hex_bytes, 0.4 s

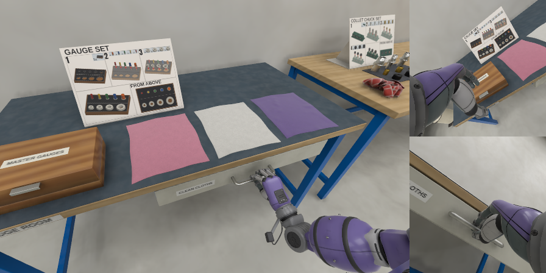R 186 567 412, -31 47 83, -16 -88 45, 0, tips 16 40 124, 26 52 125, 4 52 124, -12 56 121. L -349 192 174, 0 100 -1, 35 0 -94, 61, tips 15 -9 125, 21 -84 125, 4 -85 125, -12 -85 122. Base. Head -20 41. Camera 1295, 0 66 75, 100 0 0

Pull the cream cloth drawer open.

8018017FE7F57F87F8FFF8008008008008008007FC8138078008008008008008008008008005DC800800800800800800800800800800800800800800800800800
